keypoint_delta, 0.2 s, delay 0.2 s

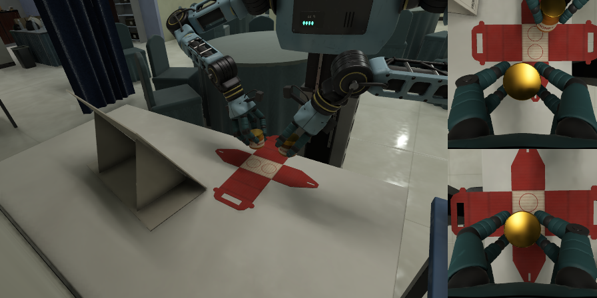R 67 403 646, 39 87 -29, -59 0 -81, 30, tips 19 -23 130, 19 23 130, -19 23 130, -19 -23 130. L 142 353 524, -39 87 29, 60 0 80, 31, tips 19 23 130, 19 -24 130, -19 -25 131, -19 25 131. Base. Camera 1277, -4 56 82, 100 7 0

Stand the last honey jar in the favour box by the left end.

R492529487492500488509500512t499509498i500485496m500484495r500516495 L568553498491500487509500510t500489497i500517494m500519493r500481493 B500500500
